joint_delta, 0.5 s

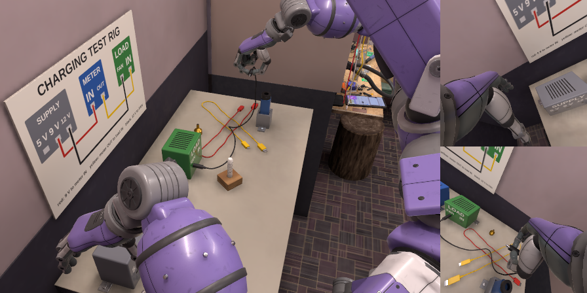R joints 108 88 -64 118 76 -71 35, 481 -373 200, -1 0 -100, 100 -4 -1, 1, tips 18 35 106, 19 56 108, 7 44 63, -10 43 56. L joints 94 57 -45 107 54 -90 46, 575 290 190, 0 -1 -100, -99 -17 0, 96, tips 15 12 123, 21 -106 124, 4 -106 125, -13 -107 122. Torso joints 369. Base. Camera 293 587 732, 22 -74 -64, -96 -28 0

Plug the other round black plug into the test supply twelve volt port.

R500502500502500501501499t501506498i501494497m500500500r500500500 L499501501502500500501500 B497500500
